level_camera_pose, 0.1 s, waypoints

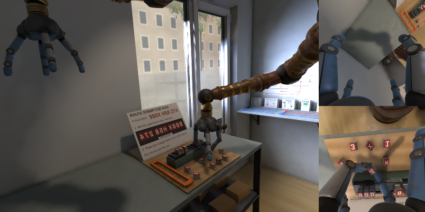R 231 406 846, 0 100 0, -98 0 20, 24, tips 0 -21 179, 143 0 161, 0 22 179, -142 0 161. L -393 -52 607, 0 100 0, 78 0 62, 195, tips 0 110 179, 110 0 179, 0 -110 179, -110 0 179. Base. Camera 483, -1 18 98, 100 8 0
R558601462500600500402500520024t500500500i500500500m500500500r500500500 L402487402500600500578500562195t500500500i500500500m500500500r500500500 B500500500

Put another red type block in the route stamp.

R540594459500600500408500540009t500502499m500497499
